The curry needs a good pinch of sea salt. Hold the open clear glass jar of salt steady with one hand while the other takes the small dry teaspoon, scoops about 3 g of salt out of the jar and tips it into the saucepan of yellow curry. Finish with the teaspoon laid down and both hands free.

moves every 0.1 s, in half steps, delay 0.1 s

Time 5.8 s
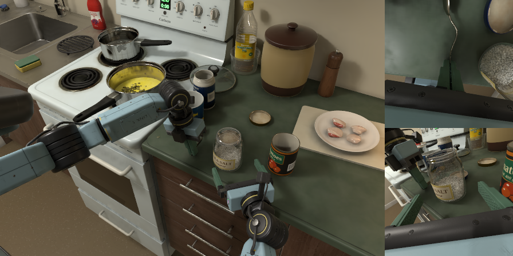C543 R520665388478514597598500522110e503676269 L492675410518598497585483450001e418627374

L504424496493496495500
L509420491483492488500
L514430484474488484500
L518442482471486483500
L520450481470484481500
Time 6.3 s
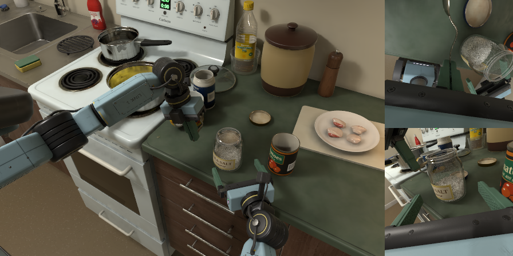C543 R520665388478514597598500522110e503676269 L495657407530594483586466462001e418620376

L518454482470484481500
L516454483470486481500
L518452482470486481500
L518454482470484481500e501508502
L517456485470484481500
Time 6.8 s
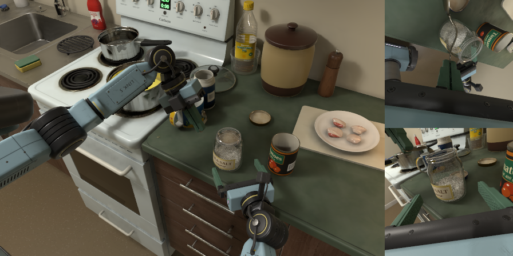C543 R520665388478514597598500522110e503676269 L500645403547582466583446484001e417619377

L517458485469486482500
L518458487470486481500
L519460484470486481500
L517462485470484481500
L518464487470484481500
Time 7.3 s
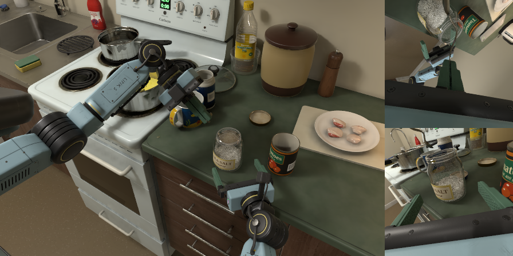C543 R520665388478514597598500522110e503677269 L505633398566558453571432515001e416624377

L517466489470484479500
R499500503 L516466487470486479500
R496500511 L516468487470486481500
R493500521 L516470487470486481500
R489498541 L517472489470484481500
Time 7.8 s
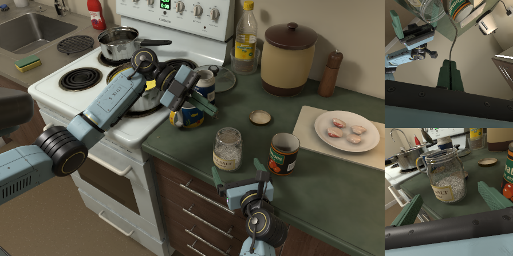C543 R519665390478513597598500522110e503676271 L509624395581532451555429544001e414634374

R486500556 L517470489470484481500e507544474
R486500556 L515470490470486481500
R488502548 L515474490470486481500
R491504540 L515480490471486483500
R492506533 L512492492474488484500
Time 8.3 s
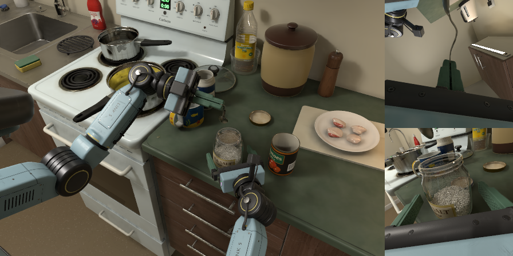C543 R516665404478514597598500522110e501671283 L514617393591505458535437569001e416645367

R494504523 L507506496486492489500
R496502515 L502516499
R499500507 L502512499
L502506499500500500500
hold
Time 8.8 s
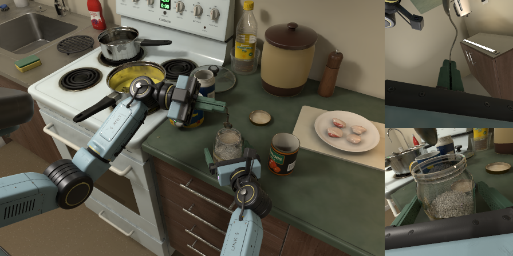C543 R515665408478514597598500522110e501669286 L515619392592498461530440575001e416649364

hold
R500500500500500500460
R500500500500500500460
R500500500500500500464
hold
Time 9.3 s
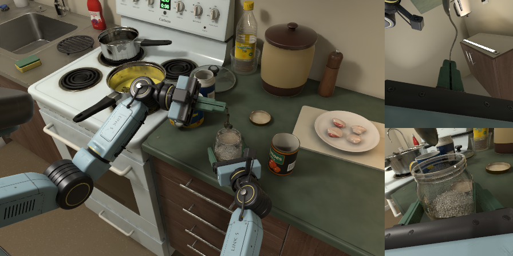C543 R515665408478514597598500522085e501669286 L515619392592498461530440575001e416649364

hold
hold
hold
hold
hold
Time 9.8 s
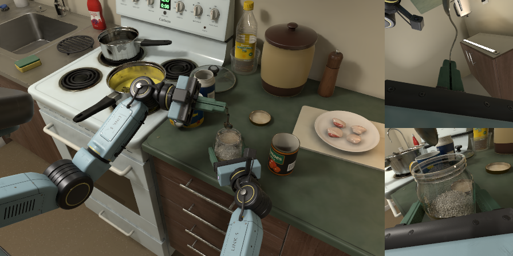C543 R515665408478514597598500522085e501669286 L515619392592498461530440575001e416649364

L498506501
L499514503498500501500
L501524502496500502500
L501534502496500502500
L501540502494500501500
L501538502
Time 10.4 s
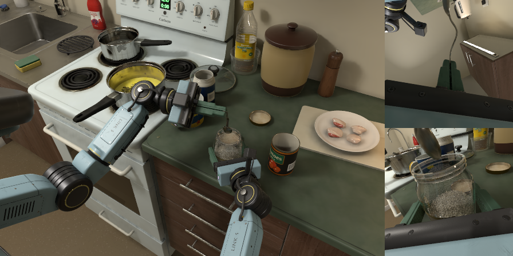C543 R515665408478514597598500522085e501669286 L515625392592498461531443576001e415651363

L501528502496500502500
L501518502
hold
hold
hold
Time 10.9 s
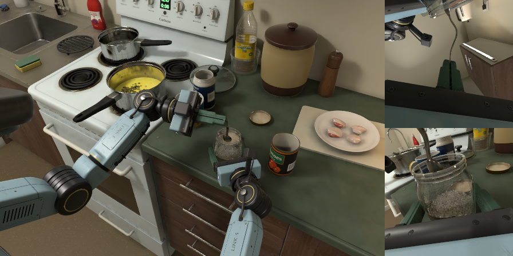C543 R515665408478514597598500522085e501669286 L515631393592498462531445577001e415653362

L501508497498500501500
L500518496496500502500
L501534493495500503500
L500546496492500502500
L503552501492500502500e503512487
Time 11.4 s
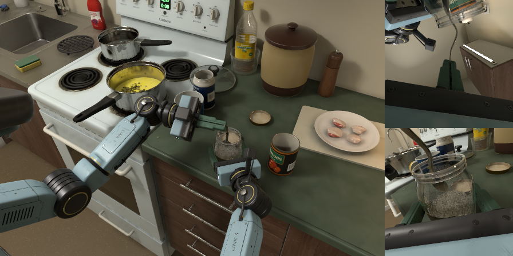C543 R515665408478514597598500522085e501669286 L515637392592498462532448580001e414655361

L504548507e505504493
L504538507508500498500e504498498
L501524506519500493500
L501512502523500493500
L500508500525500492500
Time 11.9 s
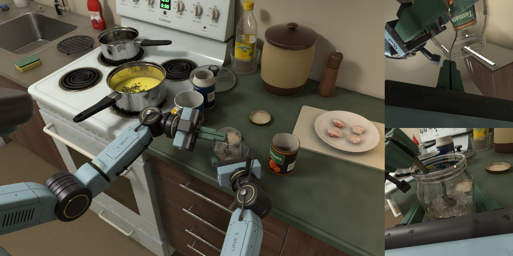C543 R515665408478514597598500522085e501669286 L515646393592498461530440575001e415655360

L499504498524500490500
L498502496524500490500
L497500495524500490500
L496500493524500490500
L496502491524500490500
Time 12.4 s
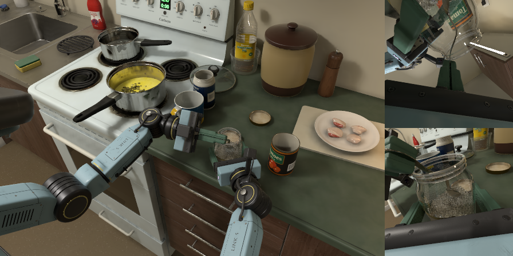C543 R515665408478514597598500522085e501669286 L515646392592498461524424561001e414656360

L495500489524500490500
L495498487524500490500
L495498485524500490500
L494500483524500490500
L492500484524500490500
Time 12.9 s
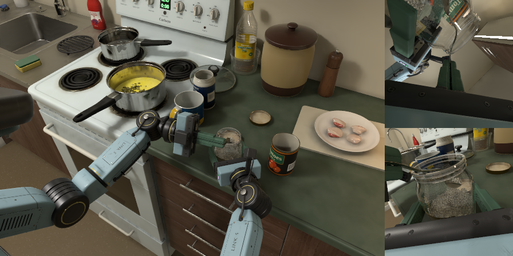C543 R515665408478514597598500522085e501669286 L513646388592499460516410540001e412660357

L494500483522500491500
L495500485519500493500e497514486
L496498488511500495500
L496496493505500497500
L498496496
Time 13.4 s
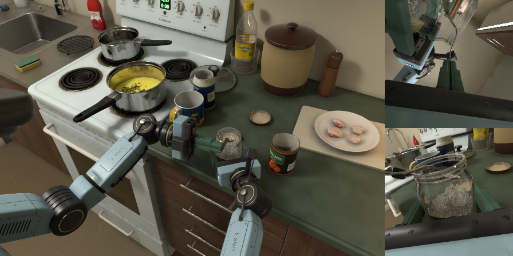C543 R515665408478514597598500522085e501669286 L512646385592499460510404527001e411663355

L499500498
hold
hold
hold
hold
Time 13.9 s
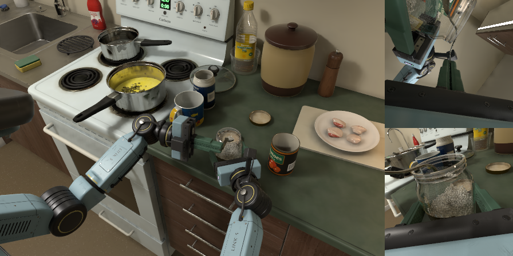C543 R515665408478514597598500522085e501669286 L512646384592499460510404526001e411663355

hold
L501498502498500501500
L501498502496500502500
L502496504493500504500
L502494504490500503500
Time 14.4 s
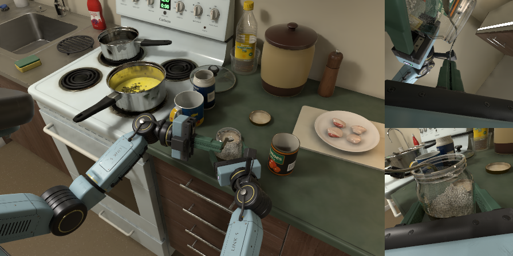C543 R515665408478514597598500522085e501669286 L512645385592499460512405529001e411663355

L502494504492500502500
L501496502495500503500
L501498502
hold
hold
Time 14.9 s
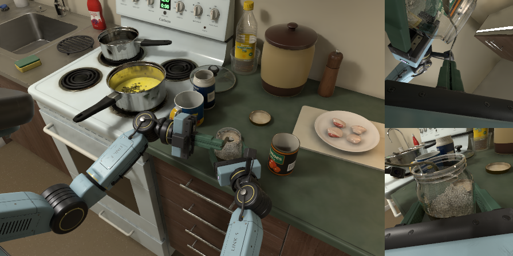C543 R515665408478514597598500522085e501669286 L512644385592499460513407533001e411662356

hold
L498500501498500501500
L499500503496500502500
L502498504494500501500
L503498505492500502500
L502498504493500504500
L501498502495500503500
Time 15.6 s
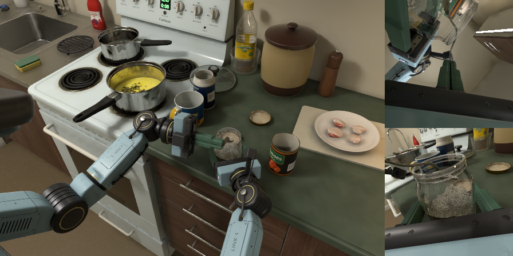C543 R515665408478514597598500522085e501669286 L513644386592498460515409538001e412661356

hold
hold
L501500502498500501500
L501500502496500502500
L502500504495500503500
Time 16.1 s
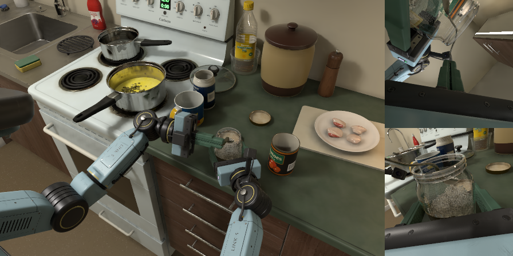C543 R515665408478514597598500522085e501669286 L513644386592499461516410540001e412661356

L501500506493500504500
L500500504492500502500
L501500502
L502500499498500501500
hold
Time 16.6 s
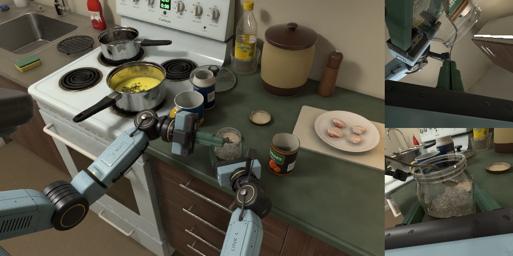C543 R515665408478514597598500522085e501669286 L513644387592498461517412545001e412660357

hold
hold
hold
L499502498504500498500
L498502496507500496500
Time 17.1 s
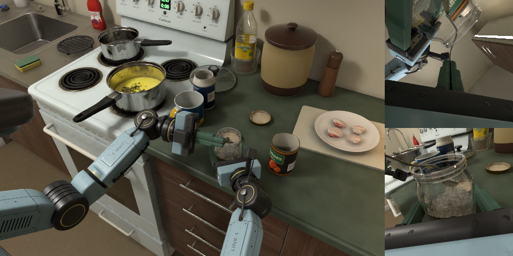C543 R515665408478514597598500522085e501669286 L513644387592499461518412545001e412660357

L496504493513500495500
L495504489519500493500
L494506487522500491500
L494508487522500491500
L496510488522500491500
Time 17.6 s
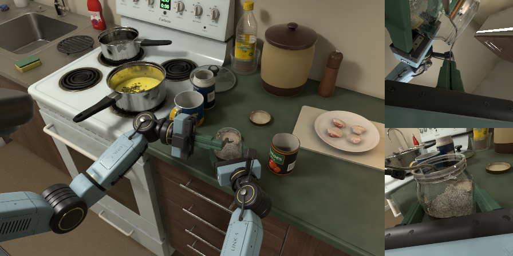C543 R515665408478514597598500522085e501669286 L512645385592499460513406533001e411662356

L496508488522500491500
L495504487522500491500
L495502485521500492500e497512486
L495500487514500493500
L497500490509500496500
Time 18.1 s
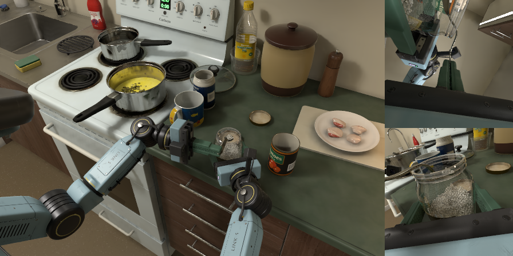C543 R515665408478514597598500522085e501669286 L511647381592499460504401512001e409666352

hold
L499500498502500499500
hold
hold
hold
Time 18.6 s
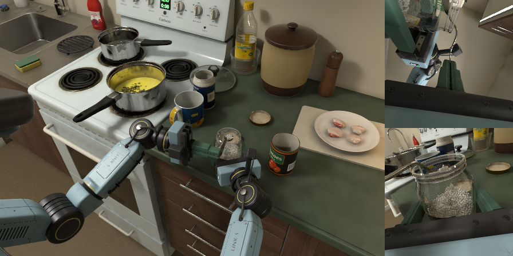C543 R515665408478514597598500522085e501669286 L510647380592499460503400509001e409666352

hold
L499498503496500502500
L501496506493500504500
L502492508486500507500
L505490511479500508500
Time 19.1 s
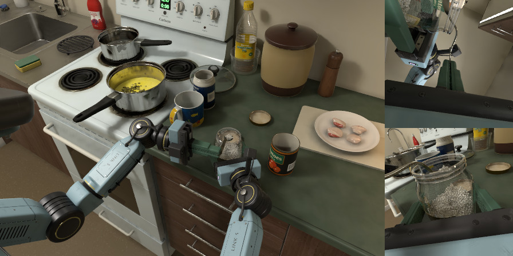C543 R515665408478514597598500522085e501669286 L511646381592499460505401514001e409666353

L506492513478500509500
L506490513476500510500
L505490515474500511500
L506492517473500509500
L506494517477500507500
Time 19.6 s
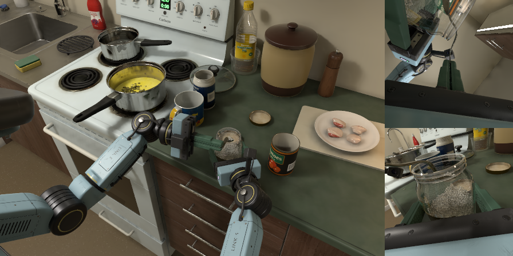C543 R515665408478514597598500522085e501669286 L512644385592499460514407534001e411663355

L505494515479500508500
L505494513482500509500
L504496512486500507500
L504498507490500503500
L502498504494500501500
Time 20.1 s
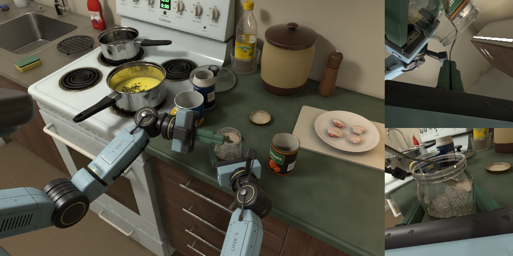C543 R515665408478514597598500522085e501669286 L514642388592498461520416550001e412659358

hold
L500500500
hold
hold
hold
